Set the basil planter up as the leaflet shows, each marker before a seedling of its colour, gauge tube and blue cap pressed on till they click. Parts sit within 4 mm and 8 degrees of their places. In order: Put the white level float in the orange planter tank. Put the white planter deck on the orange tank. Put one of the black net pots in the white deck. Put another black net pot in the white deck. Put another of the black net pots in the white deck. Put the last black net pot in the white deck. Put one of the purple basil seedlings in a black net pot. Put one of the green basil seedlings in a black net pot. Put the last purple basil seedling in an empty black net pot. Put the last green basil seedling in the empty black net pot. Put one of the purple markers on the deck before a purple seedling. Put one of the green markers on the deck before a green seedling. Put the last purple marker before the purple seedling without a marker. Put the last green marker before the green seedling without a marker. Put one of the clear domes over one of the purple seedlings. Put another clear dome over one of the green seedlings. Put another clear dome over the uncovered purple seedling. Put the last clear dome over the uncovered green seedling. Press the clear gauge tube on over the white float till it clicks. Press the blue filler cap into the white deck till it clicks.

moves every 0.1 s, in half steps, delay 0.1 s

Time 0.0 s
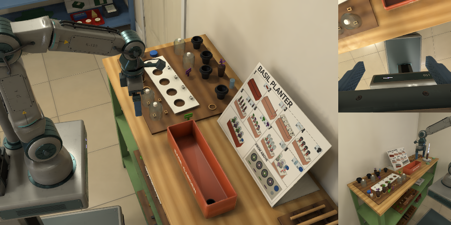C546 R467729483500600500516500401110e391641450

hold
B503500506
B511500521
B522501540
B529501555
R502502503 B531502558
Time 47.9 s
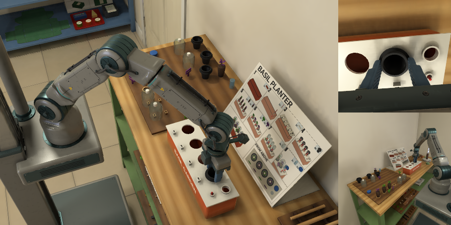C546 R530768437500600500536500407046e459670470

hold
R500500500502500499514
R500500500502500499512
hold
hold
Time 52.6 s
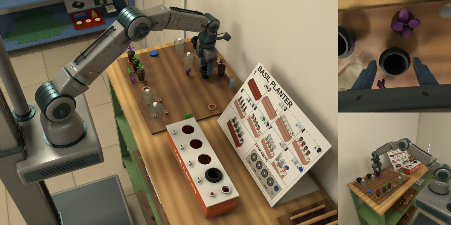C546 R535778582500600500536500407064e465689538

R500500500501500502479
hold
hold
hold
R501486497
R500460496500500500495
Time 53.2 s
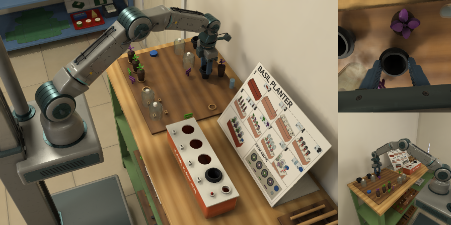C546 R535778582500600500536500407046e465689538

R500434479
R497420454
R495422427
R493432407
R493444398
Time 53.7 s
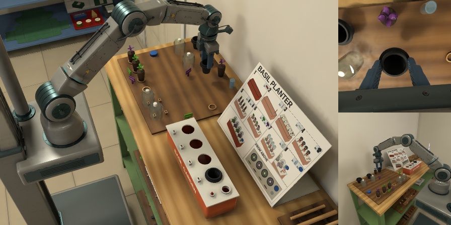C546 R534761571500600501536501407046e460675528

R492454394
R491462392
R490468390
R491472388
R492476385
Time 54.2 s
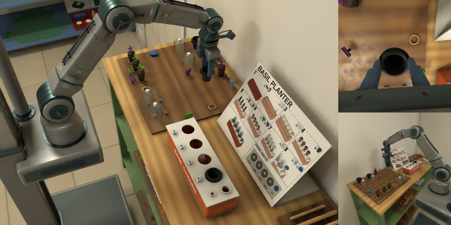C546 R531750543500600501536501407046e453663513

R492480385
R491484388
R491486388
R492488385
R491490383
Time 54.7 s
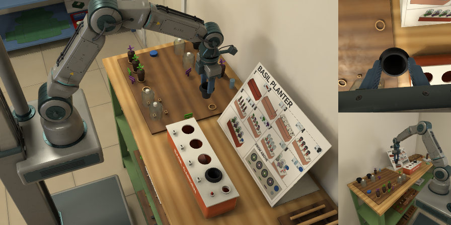C546 R529746513500600501536501407046e447657501

R492494385
R492498385
R492502385
R490506386
R490508386
